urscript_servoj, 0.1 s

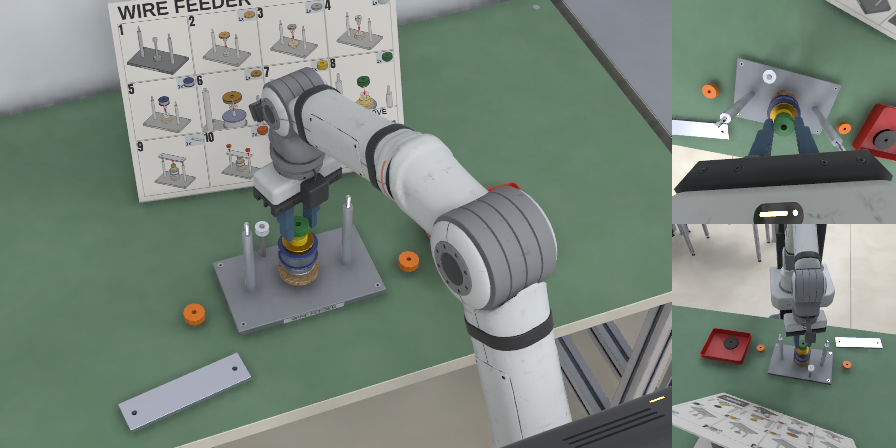R joints 3 21 90 0 69 -7, 597 -30 977, 0 0 -100, 7 -100 0, 29. Torso joints 371. Camera -191 506 2099, 52 -39 -76, -59 -81 2
servoj([0.0556, 0.3729, 1.5714, 0.0014, 1.2011, -0.1213])
rq_move(188)
set_torso([0.371])

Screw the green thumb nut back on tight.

servoj([0.0567, 0.3749, 1.5690, 0.0033, 1.2004, 0.4177])
rq_move(214)
